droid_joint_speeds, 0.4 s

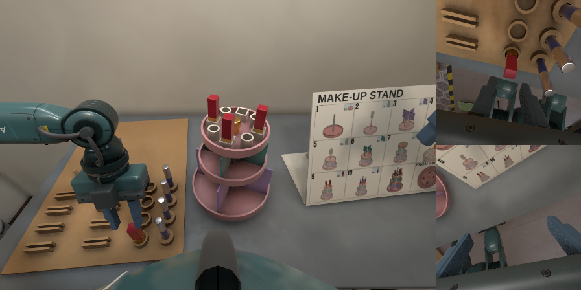R joints 137 80 -102 121 -64 115 -125, 302 -351 319, -1 -1 -100, -16 -99 1, 110. L joints 101 53 -109 130 -73 82 -103, 279 182 116, -30 -2 -95, 8 -100 0, 34. Torso joints 317. Base. Camera 111 0 498, 71 0 -70, 0 -100 0

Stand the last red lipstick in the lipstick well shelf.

[0.00, 0.01, 0.00, 0.01, -0.01, -0.01, 0.00, 0.00, -0.15, -0.07, -0.16, -0.05, -0.23, -0.17, 0.03, 0.69, 0.003, 0.000, 0.000, 0.000]
